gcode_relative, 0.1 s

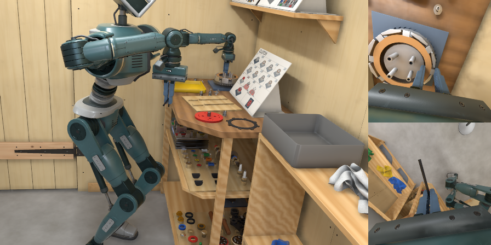R 381 -357 1026, 0 0 -100, -99 -13 0, 4. L 382 711 921, -2 6 -100, -41 91 6, 23. Base. Camera 758 -1472 1388, -25 90 -35, 95 30 7

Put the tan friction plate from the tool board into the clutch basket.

T1 G91 G1 X0.0 Y0.0 Z0.0 A0.0 B0.0 C0.0 S0.5
T2 G91 G1 X0.0 Y0.0 Z1.0 A0.0 B0.0 C0.0 S0.0
